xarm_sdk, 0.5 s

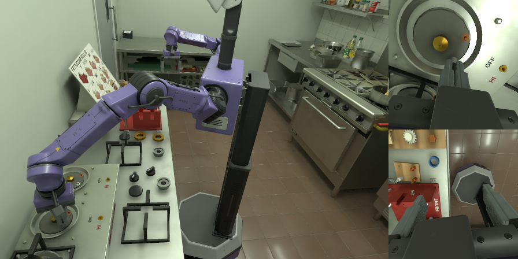R 385 -350 247, 0 0 -100, -87 -50 -1, 94. L 441 660 104, 0 0 -100, -82 -57 0, 5. Base. Camera 14 1049 771, 11 -83 -55, -98 -19 9
right.set_servo_cartesian([385.3, -350.3, 247.3, -179.7, 0.1, -60.0])
right.set_gripper_position(850)
left.set_servo_cartesian([441.0, 660.0, 104.2, -180.0, -0.1, -55.2])
left.set_gripper_position(49)
base.move(0.0, 0.0, 0.0)

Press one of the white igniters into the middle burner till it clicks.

right.set_servo_cartesian([385.8, -349.9, 247.7, -179.7, 0.1, -60.0])
left.set_servo_cartesian([441.1, 659.9, 107.0, -180.1, -0.3, -55.1])
left.set_gripper_position(176)
